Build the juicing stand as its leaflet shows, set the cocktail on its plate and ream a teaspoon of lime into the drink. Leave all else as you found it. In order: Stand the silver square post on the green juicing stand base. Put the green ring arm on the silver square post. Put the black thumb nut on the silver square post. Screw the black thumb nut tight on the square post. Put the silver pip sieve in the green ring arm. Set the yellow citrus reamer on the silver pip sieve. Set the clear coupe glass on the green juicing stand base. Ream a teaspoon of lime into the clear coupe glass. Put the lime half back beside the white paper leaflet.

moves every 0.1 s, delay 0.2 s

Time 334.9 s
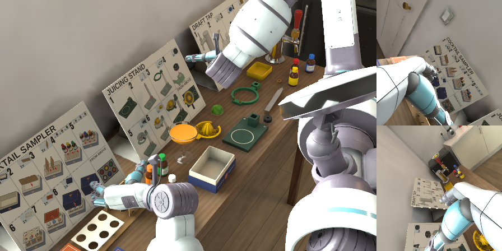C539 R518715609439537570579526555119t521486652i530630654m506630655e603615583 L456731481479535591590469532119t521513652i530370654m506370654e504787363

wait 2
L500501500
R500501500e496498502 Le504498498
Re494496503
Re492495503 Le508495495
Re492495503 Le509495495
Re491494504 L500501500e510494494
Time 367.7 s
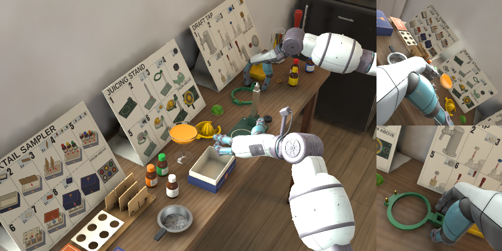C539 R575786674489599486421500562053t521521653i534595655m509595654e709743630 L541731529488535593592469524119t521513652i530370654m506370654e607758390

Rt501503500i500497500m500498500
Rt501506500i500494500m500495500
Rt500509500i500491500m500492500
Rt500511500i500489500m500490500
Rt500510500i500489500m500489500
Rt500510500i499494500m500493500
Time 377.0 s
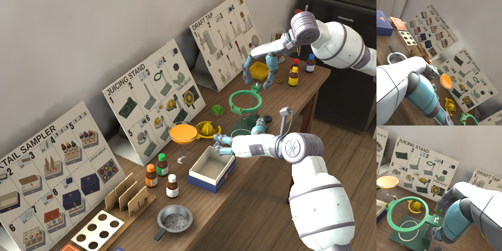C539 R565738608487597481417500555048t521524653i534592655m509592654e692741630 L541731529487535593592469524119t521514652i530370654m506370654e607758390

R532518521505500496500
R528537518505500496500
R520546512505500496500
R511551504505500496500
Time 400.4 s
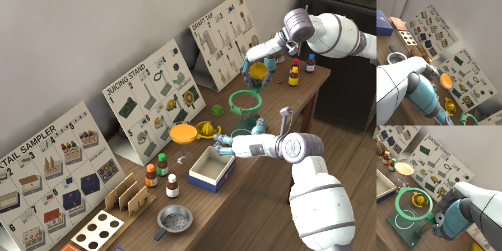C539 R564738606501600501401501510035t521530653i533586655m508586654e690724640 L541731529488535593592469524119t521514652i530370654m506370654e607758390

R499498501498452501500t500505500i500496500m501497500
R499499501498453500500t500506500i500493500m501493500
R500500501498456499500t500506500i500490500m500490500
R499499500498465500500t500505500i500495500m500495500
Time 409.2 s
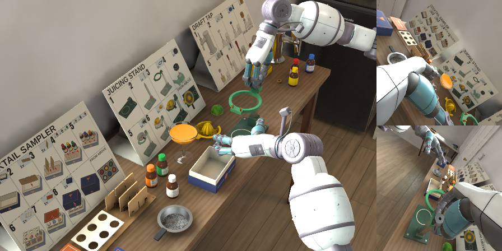C539 R564738606501600500432500427024t521535653i533579654m509581655e682720640 L541731529488535593592469524119t521514652i530370654m506370654e607758390

R500500499501547501500t502517495i499493498m500491497
R499500499501548501500t502520494i499491498m500490496e506513495
R499500499501549501500
R500500499501550500500
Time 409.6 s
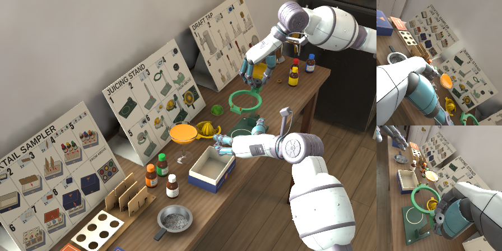C539 R564738606501600499401501484023t521536653i534579654m509581654e691722641 L541731529488535593592469524119t521513652i530370654m506370654e607758390

R500500499502550500500t503518495i498493498m499491497
R499500499502542500500t501508498i499497499m500496499
R499500499502530500500t500499500i500501500m501500500
R500500500502512499500m500501500
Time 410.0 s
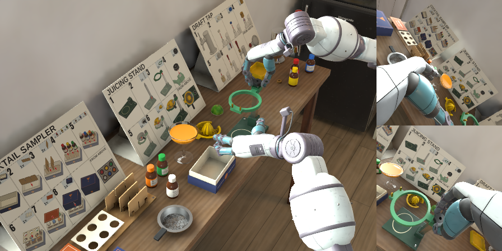C539 R564738606500600499415500553023t521536653i534579654m509580654e685728636 L541731529487535593592469524119t521514652i530370654m506370654e607758390

R501500500501494499500i500501500
R501500500500475499500t501500500i500501500m500501500
R501501500500460499500t500499500i500502500m500502500
R501500501499452500500t500495500i500506500m500506500
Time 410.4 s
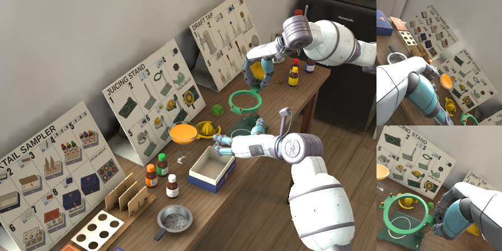C539 R564738606500600500416500554027t521534653i534581654m509582655e682730635 L541731529488535593592469524119t521513652i530370654m506370654e607758390

R500500501498450500500t499493500i500506500m500506500
R500499501498451501500t500495500m500504500
R500499501498452501500t500501500i499500500m500499500
R499499501498452500500t501507500i500496500m500495500
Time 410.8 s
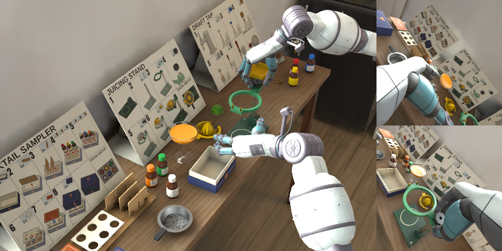C539 R564738606501600501400501496038t521529653i534586654m509588655e690724640 L541731529488535593592469524119t521514652i530370654m506370654e607758390

R499499501498452500500i500492500m500491500
R499499500498458500500t500505500i500496500m500495500
R499499500498468500500t500504500i500495500m500494500
R500499500499480499500t500503499i499498499m500498499
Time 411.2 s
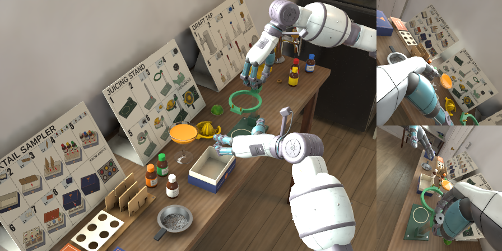C539 R564738606500600501425500434028t522534653i534582655m509582655e687721641 L541731529487535593592469524119t521513652i530370654m506370654e607758390

R500499500499491499500t501512497i499494499m500495498
Rt501521494i498491497m499492496
Rt501522493i499490497m499491496
Rt501522493i499488497m500489496
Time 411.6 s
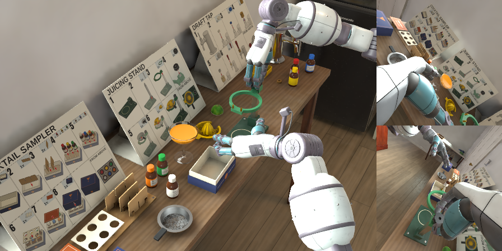C539 R564738606500600499444499417024t522535653i534580655m509580654e680720639 L541731529487535593592469524119t521513652i530370654m506370654e607758390

R500499499
R500499499500501500500
R500499499500507500500t501520494i498489497m499490496
R500499499501516500500
